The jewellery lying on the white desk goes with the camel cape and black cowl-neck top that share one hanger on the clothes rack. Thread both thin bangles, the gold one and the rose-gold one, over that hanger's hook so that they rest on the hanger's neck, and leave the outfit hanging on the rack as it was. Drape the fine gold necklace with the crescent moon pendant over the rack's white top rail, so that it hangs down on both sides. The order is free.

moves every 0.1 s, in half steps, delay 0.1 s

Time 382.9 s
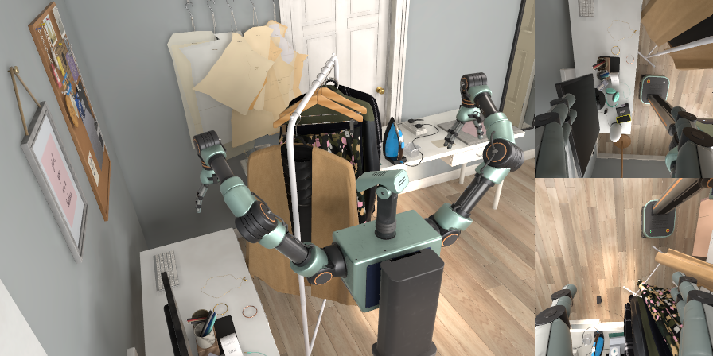C532 R673709625500600500404500471126t500425646i512574647m488574647e675688555 L435709553500600500596500529126t500575645i512426647m488426647e472688494

R500498497 L500498497
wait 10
L502502499500502500500
L501510504498504501500
L499516511497508500500
L497524515496510501500
L497532521496512501500
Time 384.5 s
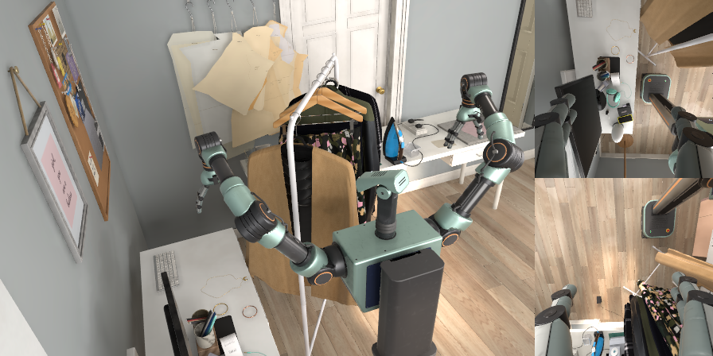C532 R673708624500600500404500471126t500425646i512574647m488574647e675688555 L434711555500600498597501525126t500575645i512426647m488426647e471688494

L497542527494516500500
L498550531494520500500
L497562537493522498500
L498574541496522495500
L502582546501520492500
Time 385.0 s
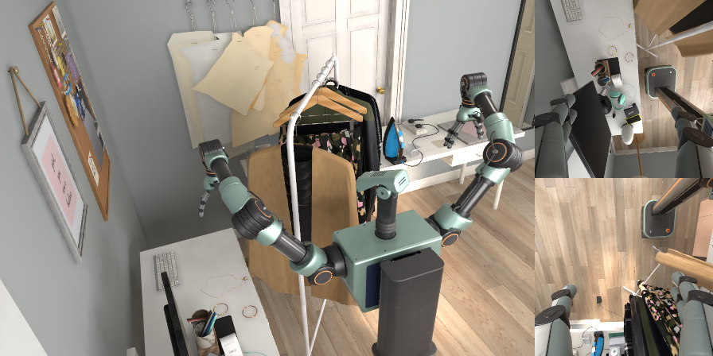C532 R673709624500600500404500471126t500425646i512574647m488574647e675688555 L433725564500600492600501509126t500575645i512426647m488426647e468689499

L506586547505514488500
L510592549510508484500
L514592551516502479500
L521594556519494473500
L525590557521488469500
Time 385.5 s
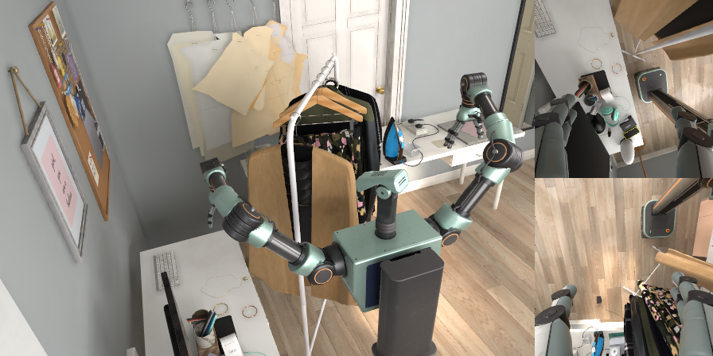C532 R673708624500600500404500471126t500425646i512574647m488574647e675688554 L437752579517599502599483500126t500575645i512426647m488426647e458697505

L531590558523482465500
L535588559524476461500
L538584557523470459500
L540580556520464456500
L540576553518460453500
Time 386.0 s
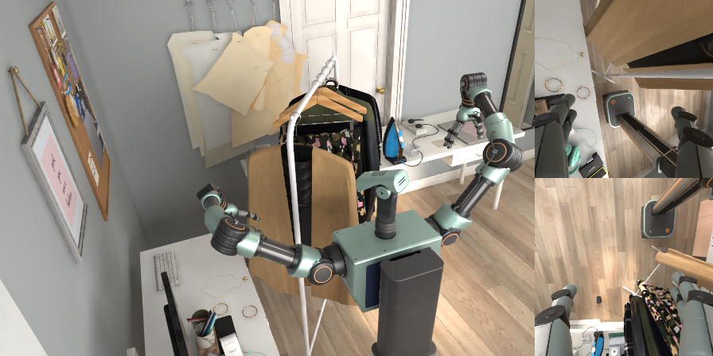C532 R673708625500600500404500471126t500425646i512574647m488574647e675688554 L446773594544587524587453513126t500575645i512426647m488426647e448709506

L537574553514456451500
L534572549511450448500
R503500497 L529572546509446445500
L521568540504442444500
L511568535499436440500
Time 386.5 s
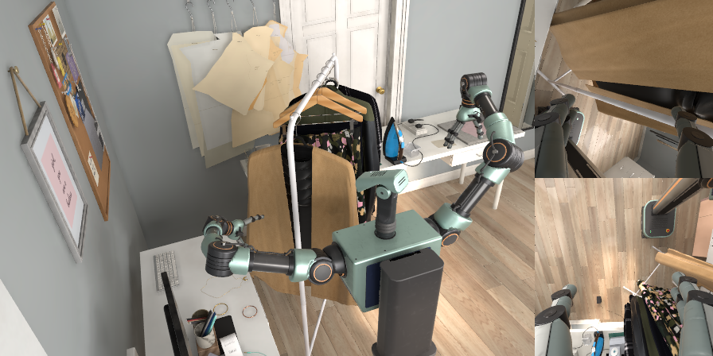C532 R673709624500600500404500471126t500425646i512574647m488574647e675688554 L455792609560558555545418536126t500575645i512426647m488426647e438730504

L501566528491430434500
L488564523483424422500
L476558518477418412500e503592463
L466550513472420406500e510584462
L466544506472426403500
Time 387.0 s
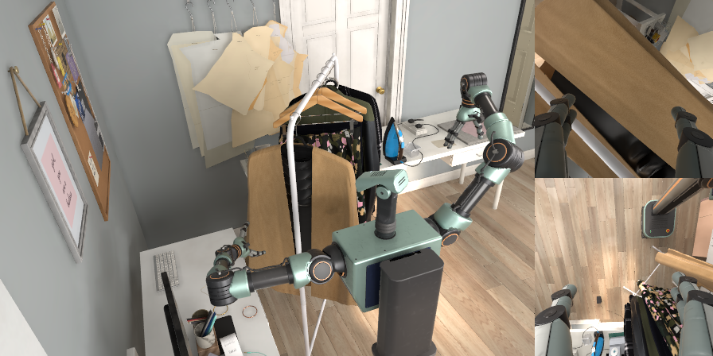C532 R673709624500600500404500471126t500425646i512574647m488574647e675688554 L450809617538530588445431547126t500575645i512426647m488426647e437759493

L467540502474432401500
L472530501476440405500
L477522501477446409500
L484514503481452413500
L490510503483456415500
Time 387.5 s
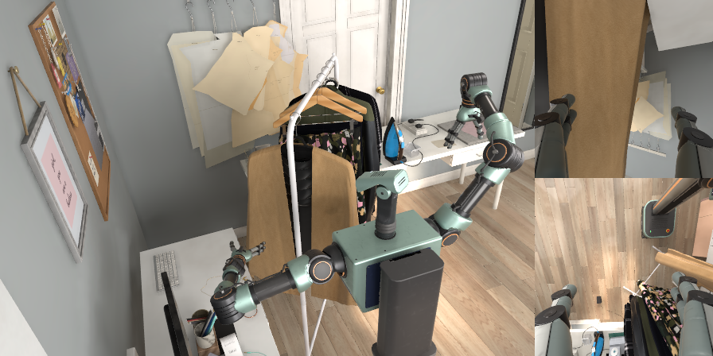C532 R673709624500600500404500471126t500425646i512574647m488574647e675688554 L443817618512529595401511509126t500575645i512426647m488426647e439770489

L494504502484458414500
L498502501487460417500
L503500500486462420500
L507502499486462420500e500504503
L509502498485462421500
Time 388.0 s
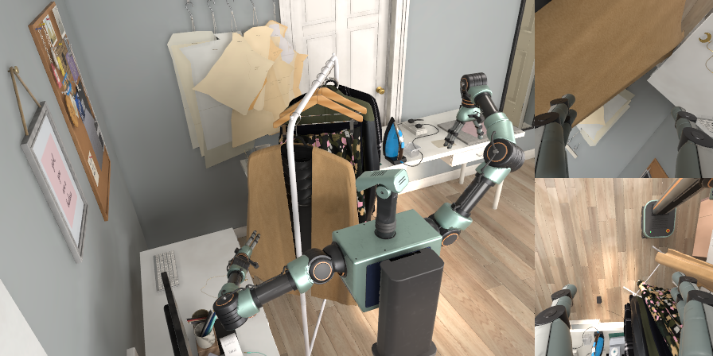C532 R673708624500600500404500471126t500425646i512574647m488574647e675688554 L442819619503536593434571475126t500575645i512426647m488426647e441774488

L513504497485460418500
L517504496485460418500
L522508492485464424500
L525508489485464424500
L525508489483462425500
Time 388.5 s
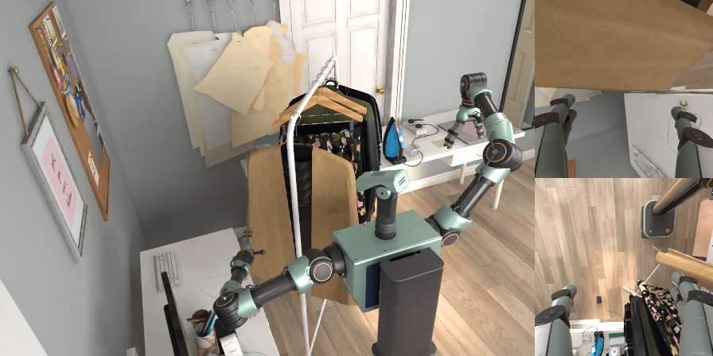C532 R673709624500600500404500471126t500425646i512574647m488574647e675688555 L446821618501547588507588453126t500575645i512426647m488426647e441775489

L522510486480462430500
L518512484478462434500
L512516480475460440500
L499520474470456444500
L484524469465454453500
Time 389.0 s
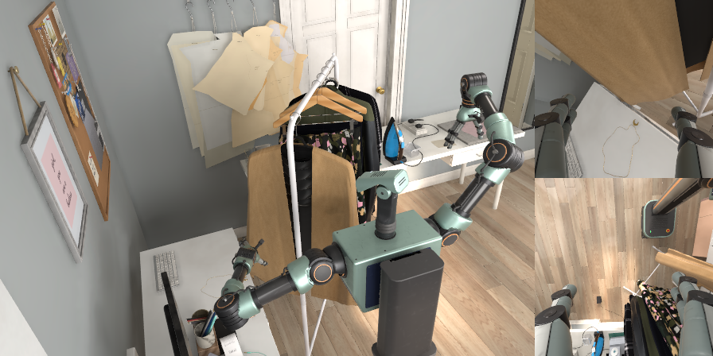C532 R673709624500600500404500471126t500425646i512574647m488574647e675688554 L450826613504565576574549454126t500575645i512426647m488426647e441776490

L472526464465454462500
L466524460465458472500
L461520457465458477500
L465516456467460480500
L468512456470462483500
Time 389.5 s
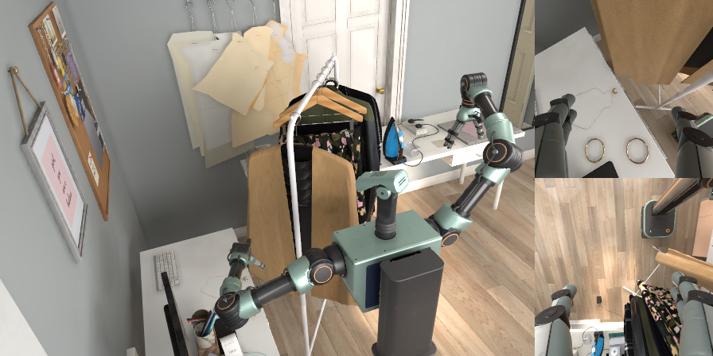C532 R673709624500600500404500471126t500425646i512574647m488574647e675688554 L442833604499583555596517477126t500575645i512426647m488426647e441778492

L471510454470464486500
L474506454471464488500
L481502456474466488500
L483500459475468490500
L485498461477472491500
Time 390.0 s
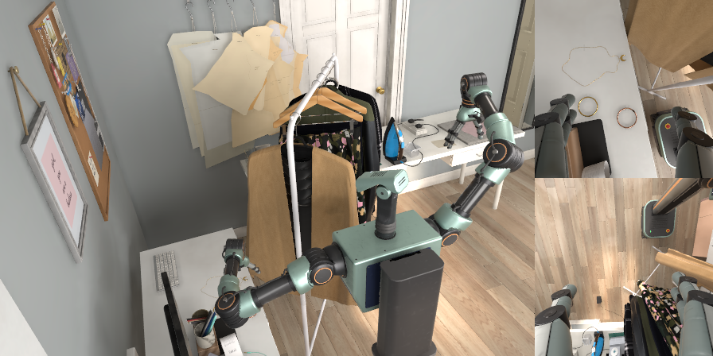C532 R673709624500600500404500471126t500425646i512574647m488574647e675688554 L435835592496595532600502507126t500575645i512426647m488426647e441779494

L487496461478474493500
L490496461481474493500
L494494466482476494500
L494492468483480496500
L495492473486482496500
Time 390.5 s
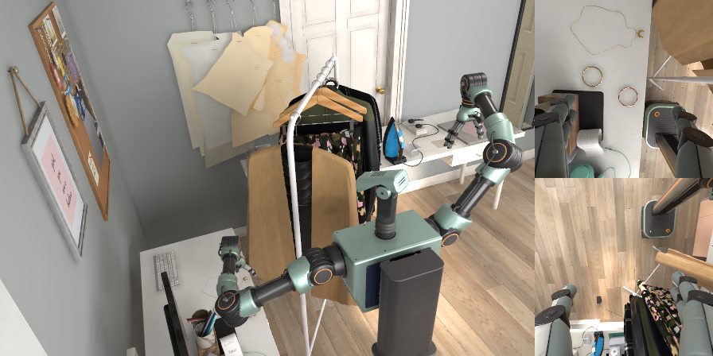C532 R673709624500600500404500471126t500425646i512574647m488574647e675688554 L432835583498599513595498530126t500575645i512426647m488426647e441780496

L496494474486484496500
L497494479489486496500
L497494481490488498500
L498494483492490499500
L501494489494494500500
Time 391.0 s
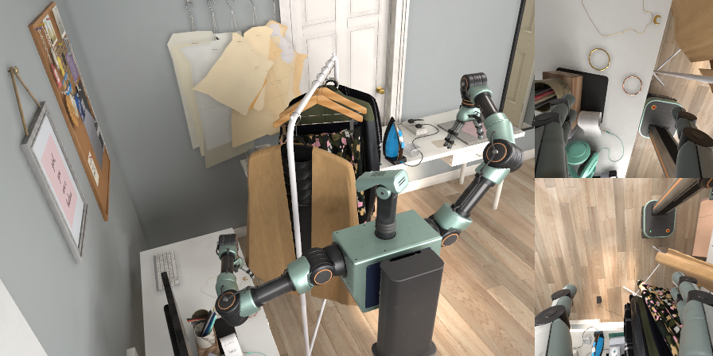C532 R673709624500600500404500471126t500425646i512574647m488574647e675688554 L431833577500600502590500543126t500575645i512426647m488426647e441781497

L501494492496496498500
hold
hold
hold
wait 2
L502498496
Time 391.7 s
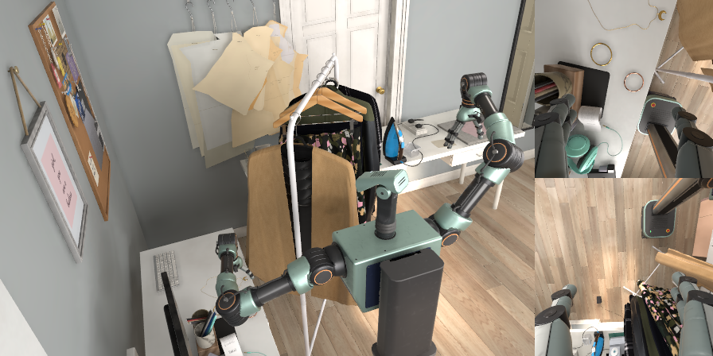C532 R673709624500600500404500471126t500425646i512574647m488574647e675688554 L431833576500600500589500545126t500575645i512426647m488426647e441781497

L502496496
hold
hold
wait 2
R500500497501496502500
R497504500500490503500
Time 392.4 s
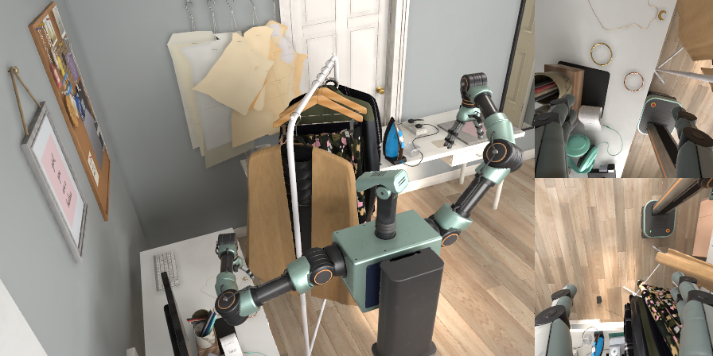C532 R673709624500600500404500471126t500425646i512574647m488574647e675688554 L431833576500600500589500545126t500575645i512426647m488426647e441780497

R494510500501484504500
R491516502501476507500
R487518503502468509500
R484522503503462510500
R479526503505454512500
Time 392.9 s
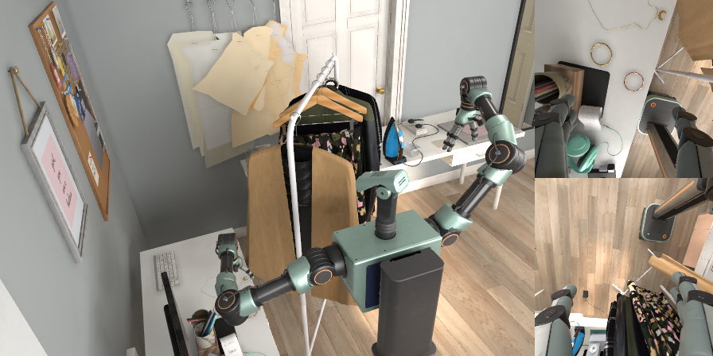C532 R670712625495600500412495452126t500425646i512574647m488574647e677689554 L431833576500600500589500545126t500575645i512426647m488426647e441780497

R473530502505446515500
R467532502506442516500
R463532500510438518500
R458534497513434521500
R455534494514430522500
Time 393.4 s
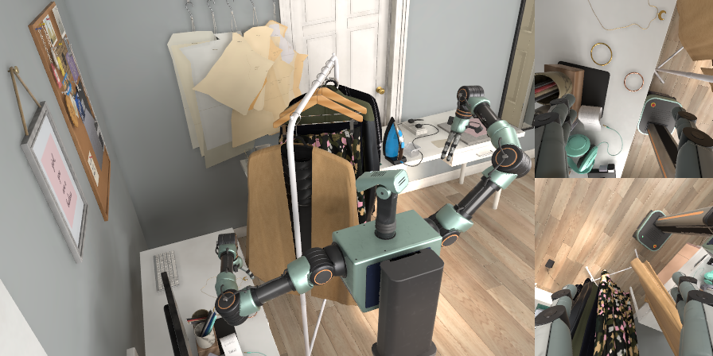C532 R661721626481598500449490414126t500425646i512574647m488574647e682693554 L431833576500600500589500545126t500575645i512426647m488426647e440780497

R451532492517428523500
R446532489518426524500
R443530486522426526500
R440528483525426526500
R439522478526428528500
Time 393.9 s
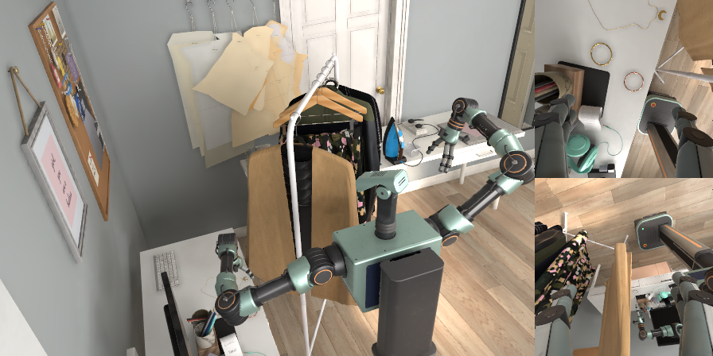C532 R646729624461592497514502401126t500425646i512574647m488574647e689700554 L431833576500600500589500545126t500575645i512426647m488426647e440780497

R441520474526430528500
R441518471529432528500
R446514470529436528500
R446512467529440528500
R449510468529444528500
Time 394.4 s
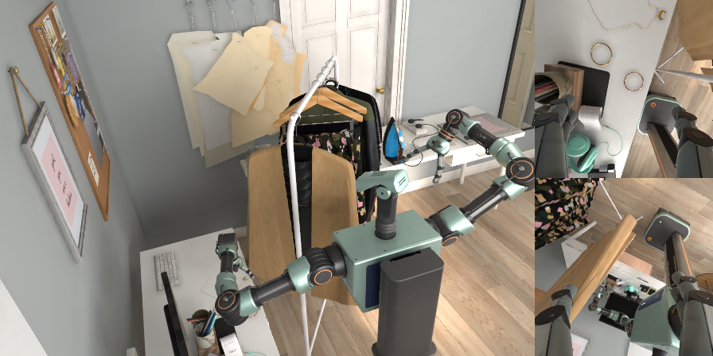C532 R630734617444582489564534431126t500425646i512574647m488574647e694708554 L431833576500600500589500545126t500575645i512426647m488426647e440780497

R453506467528450526500
R459504467526454525500
R463502469522460523500
R467502470521464521500
R474502475518470518500
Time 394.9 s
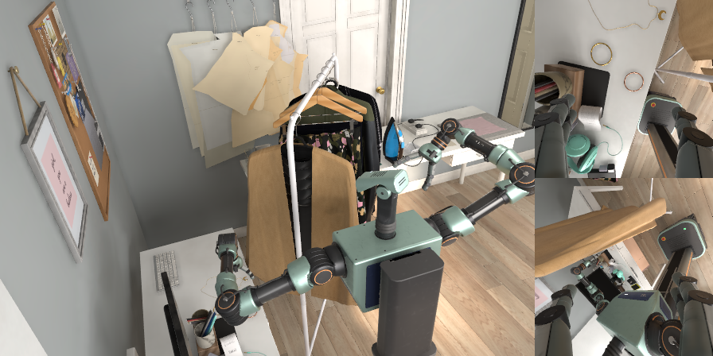C532 R618736609433572481574561473126t500425646i512574647m488574647e698714556 L431833576500600500589500545126t500575645i512426647m488426647e440780497

R480500477515478514500
R484500482512484511500
R491500487509488508500
R495498491
R499498496501498502500
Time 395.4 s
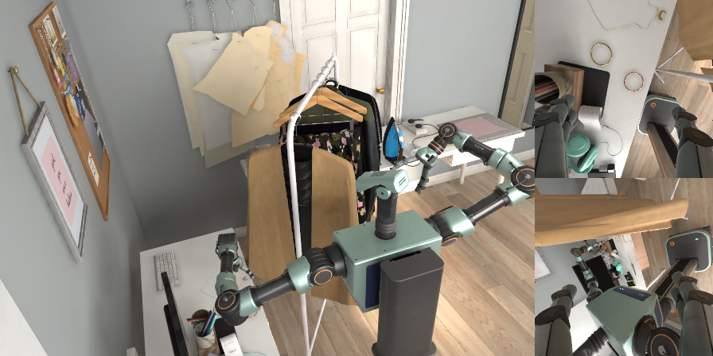C532 R613736605430567477570571493126t500425646i512574647m488574647e700718557 L431833576500600500589500545126t500575645i512426647m488426647e440780497

hold
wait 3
R502498496
R503498495
hold
hold
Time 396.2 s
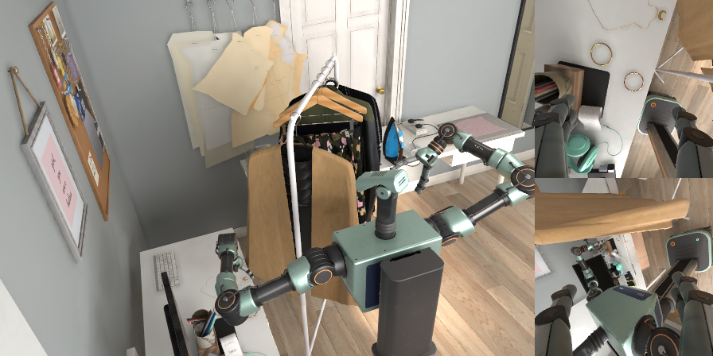C532 R613736604430567477570571493126t500425646i512574647m488574647e700718557 L431833576500600500589500545126t500575645i512426647m488426647e440780497

hold
hold
R502496499501500502500
R503494500504502502500
R506490500
R506486500507504502500
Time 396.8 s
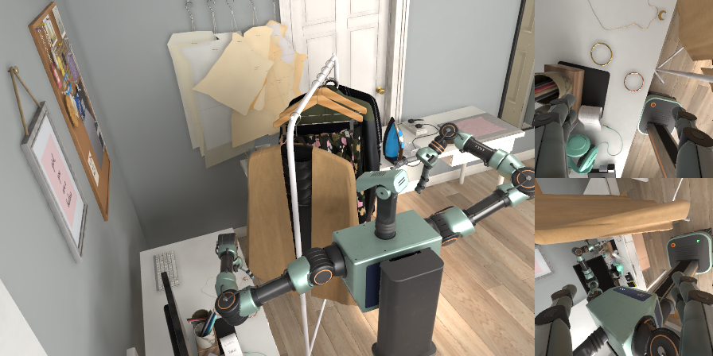C532 R613735605429567479569572494126t500425646i512574647m488574647e701719557 L431833576500600500589500545126t500575645i512426647m488426647e440780497

R506482500508506503500
R506478500510508505500
R508474503511508507500
R508470503514508507500
R508466503515510508500
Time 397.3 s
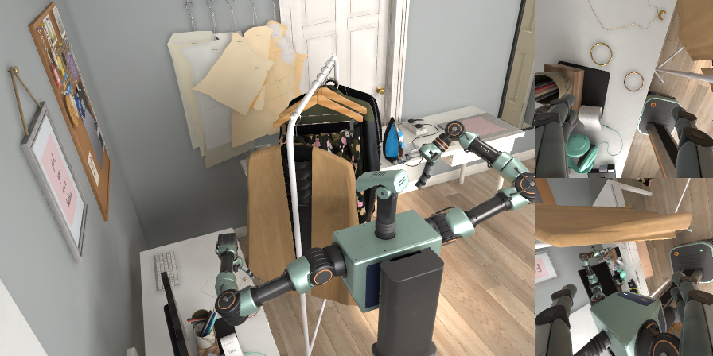C532 R615730606425566488566575496126t500425646i512574647m488574647e703724556 L431833576500600500589500545126t500575645i512426647m488426647e440780497

R508462503516512510500
R508456503518512511500
R508450501517514514500
R507446499519514516500
R509442498520512517500
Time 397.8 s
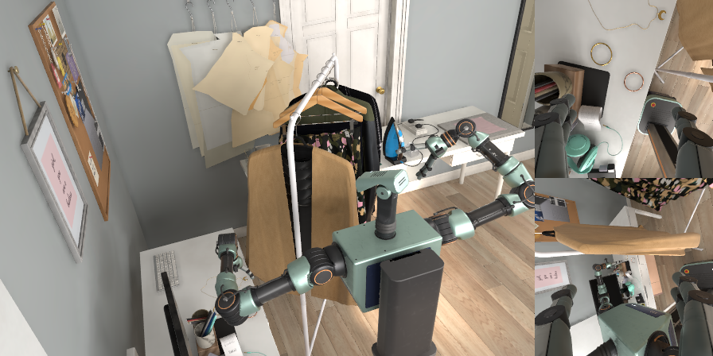C532 R616719608419558507558581501126t500425646i512574647m488574647e706733558 L431833576500600500589500545126t500575645i512426647m488426647e441780497

R509436495520512520500
R508430491520512523500e500546543
R510426487521512524500e496540545
R508422482519512526500e491532545
R509418477521510527500e489526549
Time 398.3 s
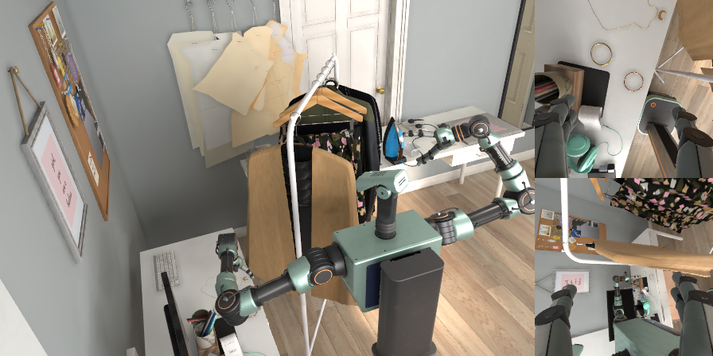C532 R619699606411536527541591512126t500425646i512574647m488574647e706745567 L431833576500600500589500545126t500575645i512426647m488426647e441780497

R509418474525504526500e481520558
R504428480533498520500e473516573
R497448497539494509500e464512584
R490466513543492498500e453506587
R484480524545492491500e447504585
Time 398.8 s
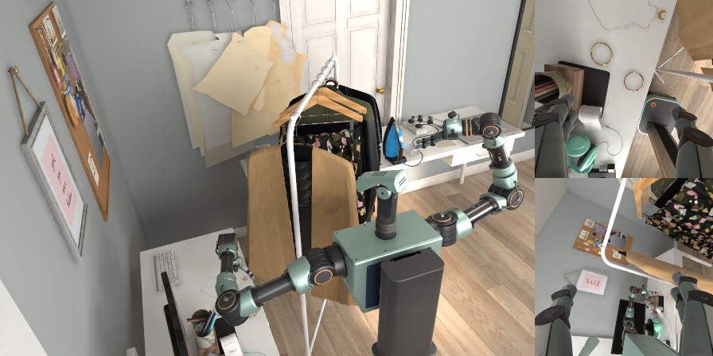C532 R619683604407516533528589536126t500425646i512574647m488574647e700748582 L431833575500600500589500545126t500575645i512426647m488426647e441781497

R477484525543494489500
R474484522542494488500
R472482519542494488500
R467482520542494488500
R465480517538496489500
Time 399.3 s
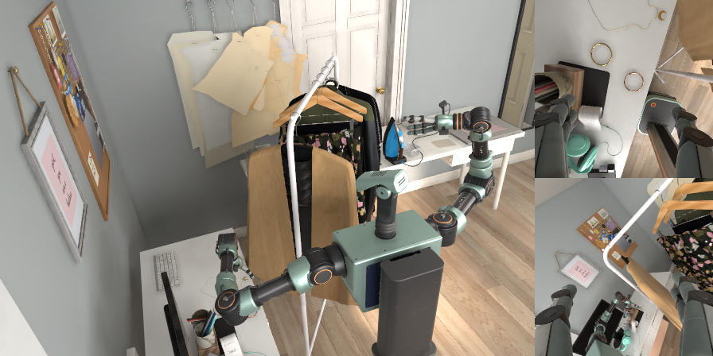C532 R611678611406513533534561572126t500425646i512574647m488574647e681747606 L431833576500600500589500545126t500575645i512426647m488426647e440780497

R462480514535496489500
R461478510533496490500
R460478505532496491500
R460478503531496490500
R463480500528496489500
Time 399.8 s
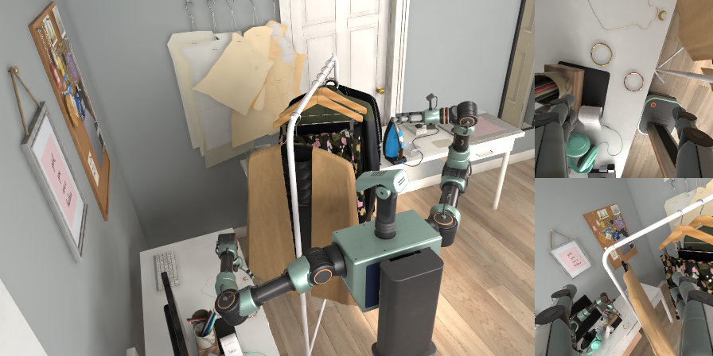C532 R602674614406512533535537586126t500425646i512574647m488574647e665742616 L431833576500600500589500545126t500575645i512426647m488426647e440780497

R463482497526496491500
R464484494523498493500
R466484495520498493500
R469484492519498492500
R474486491518498493500
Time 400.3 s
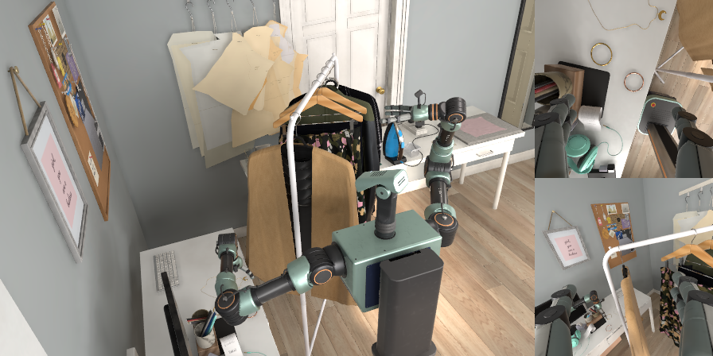C532 R592669614406513533534514593126t500425646i512574647m488574647e649736621 L431833576500600500589500545126t500575645i512426647m488426647e440780497

R477488491515498495500
R481492493512498495500
R486492493510500497500
R491494492507500496500
R495496494
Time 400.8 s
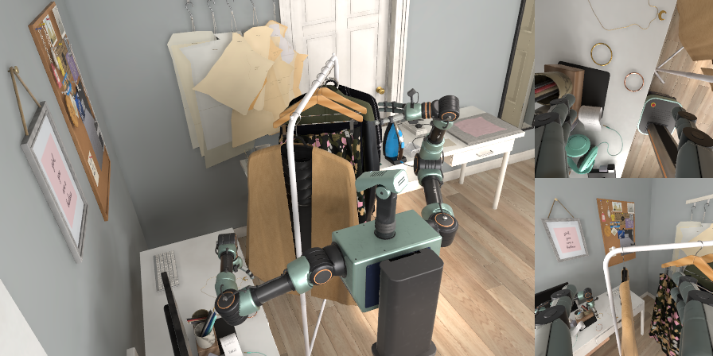C532 R586667613407514533534502594126t500425646i512574647m488574647e639732622 L431833576500600500589500545126t500575645i512426647m488426647e440780497

R499496496
R503498497501500502500
L503498497
hold
hold
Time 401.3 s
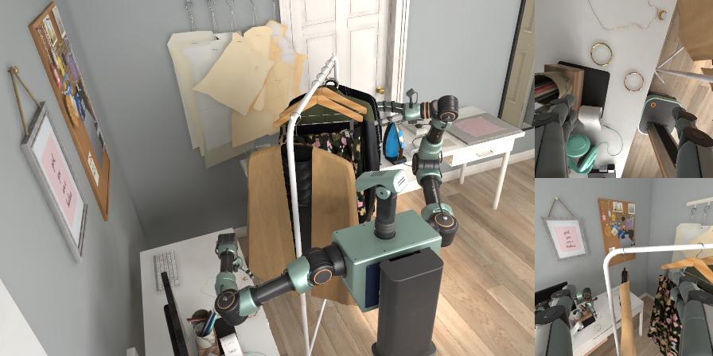C532 R585667612407514533533500594126t500425646i512574647m488574647e637732622 L431833576500600500589500545126t500575645i512426647m488426647e440780497

E495495
E479476
E457451
E443434
E446438
hold
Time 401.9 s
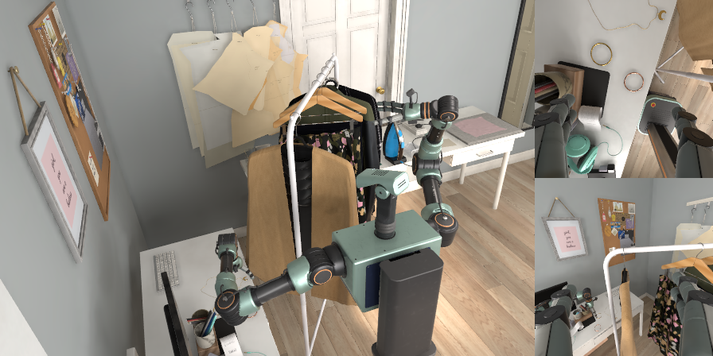C532 R585667612407514533533500594126t500425646i512574647m488574647e637732622 L431833576500600500589500545126t500575645i512426647m488426647e440780497

hold
hold
hold
hold
hold
hold
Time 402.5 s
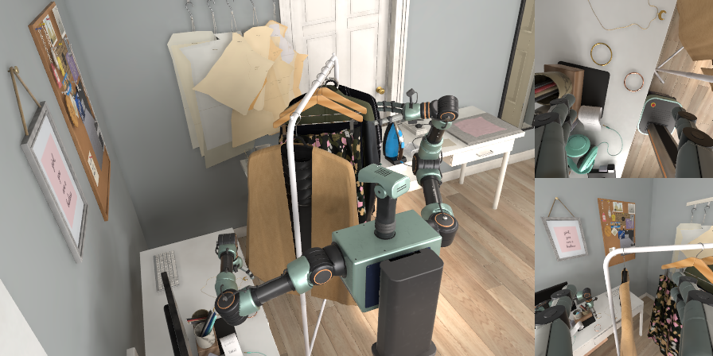C532 R585667612407514533533500594126t500425646i512574647m488574647e637732622 L431833576500600500589500545126t500575645i512426647m488426647e440780497

R502500497 L502500497
R502508497e497510501 L502508497e502512501
R502522497e497524501 L502520497e502526501
R503536499e500538500 L501534498e502540501
R503546499e503548502 L501546498e503552502
R504550498e503552502 L501550498e503554502
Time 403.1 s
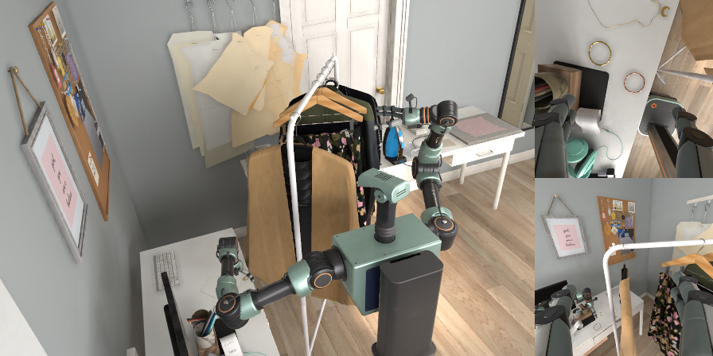C532 R585674612407514533533500594126t500425646i512574647m488574647e638739622 L431840576500600500589500545126t500575645i512426647m488426647e441787497

R504548498e502550501 L502546497e502552501
R502546497e500548500 L502544497e502550501
R502540497e497542501 L502538497e502546501
R502538497e498540499 L501536498e501544503
R504540498e498540499 L501538498e501544503
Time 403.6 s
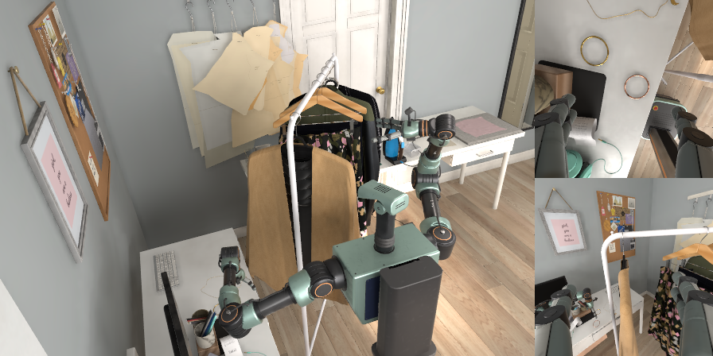C532 R585685612407514533533500594126t500425646i512574647m488574647e638749623 L431851576500600500589500545126t500575645i512426647m488426647e441797497

R504540498e500542500 L501540498e502546501
R504542498e500544500 L502540497e502546501
R502542497e500544500 L502540497e502546501
R502540497e497542501 L502538497e502546501
R504536498e496538499 L501534498e499542502
